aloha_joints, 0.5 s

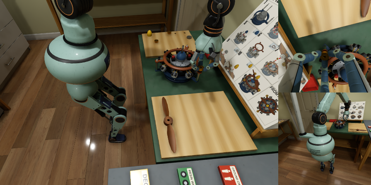R joints 28 36 87 5 50 -167, 479 -265 913, 0 0 -100, -72 70 0, 19, tips 0 -18 146, 16 9 146, -14 8 146. Torso joints 269. Base. Camera 194 -765 1342, 3 67 -74, 100 -8 -4
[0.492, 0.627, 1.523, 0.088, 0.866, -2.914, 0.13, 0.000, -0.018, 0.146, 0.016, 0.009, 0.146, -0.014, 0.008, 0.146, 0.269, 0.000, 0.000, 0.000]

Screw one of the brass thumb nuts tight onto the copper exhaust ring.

[0.492, 0.638, 1.524, 0.089, 0.853, -2.916, 0.03, 0.000, 0.001, 0.136, -0.008, -0.005, 0.130, 0.010, -0.007, 0.129, 0.269, 0.000, 0.000, 0.000]
